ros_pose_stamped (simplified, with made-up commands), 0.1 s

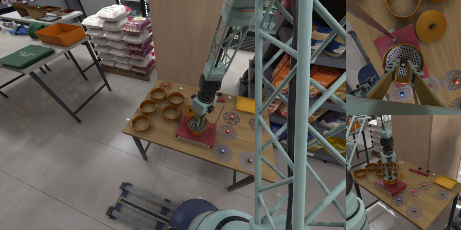R 581 238 124, -1 0 -100, 87 -50 0, 24. Base. Camera 51 235 854, 58 21 -79, 34 -94 0
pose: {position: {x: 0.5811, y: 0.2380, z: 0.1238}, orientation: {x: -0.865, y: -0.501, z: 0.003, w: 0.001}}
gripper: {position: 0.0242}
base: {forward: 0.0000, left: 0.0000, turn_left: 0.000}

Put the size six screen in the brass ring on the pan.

pose: {position: {x: 0.5811, y: 0.2380, z: 0.1198}, orientation: {x: -0.865, y: -0.501, z: 0.001, w: 0.001}}
gripper: {position: 0.0221}
base: {forward: 0.0000, left: -0.0002, turn_left: 0.000}
